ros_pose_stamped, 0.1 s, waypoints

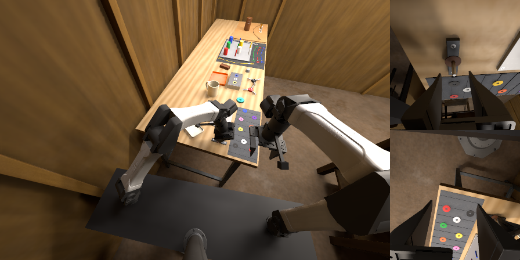R 289 -218 169, -1 -3 -100, 2 100 -3, 75. L 425 -58 45, 2 -44 -90, 100 -4 4, 46. Camera 25 13 675, 56 10 -82, 18 -98 0
right_pose: {position: {x: 0.2889, y: -0.2180, z: 0.1690}, orientation: {x: -0.009, y: -1.000, z: 0.013, w: 0.004}}
right_gripper: {position: 0.0750}
left_pose: {position: {x: 0.4251, y: -0.0584, z: 0.0448}, orientation: {x: 0.707, y: 0.671, z: -0.147, w: 0.169}}
left_gripper: {position: 0.0459}

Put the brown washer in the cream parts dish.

right_pose: {position: {x: 0.2888, y: -0.2172, z: 0.1699}, orientation: {x: -0.017, y: -1.000, z: 0.014, w: 0.005}}
left_pose: {position: {x: 0.4242, y: -0.0533, z: 0.0197}, orientation: {x: 0.705, y: 0.675, z: -0.147, w: 0.161}}
left_gripper: {position: 0.0465}
